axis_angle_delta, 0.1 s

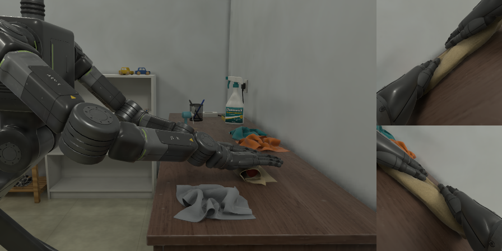R 661 -112 776, 43 17 -89, 83 33 46, 30, tips 58 103 75, 27 143 97, 4 153 102, -18 145 98, -40 123 85. L 635 33 759, 46 -12 -88, -87 12 -47, 30, tips 58 -103 74, 27 -144 97, 4 -153 102, -17 -145 97, -40 -123 85. Base. Camera 429 -964 1108, 5 98 -18, 100 -4 1

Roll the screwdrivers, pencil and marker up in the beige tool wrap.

right position: 1.0 -0.1 -0.4; rotation: -0.78 0.38 -0.49 0.5; gripper: 3.0; thumb: -0.1 0.0 0.0; index: 0.0 0.0 0.0; middle: 0.0 0.0 0.0; ring: 0.0 0.0 0.0; little: 0.0 0.0 0.0
left position: 0.9 0.3 -0.5; rotation: 0.81 0.47 0.34 0.4; gripper: 2.9; thumb: -0.3 -0.1 0.1; index: 0.0 0.0 0.0; middle: 0.0 0.0 0.0; ring: 0.0 0.0 0.0; little: 0.0 0.0 0.0
base: 0.0 0.0 0.0
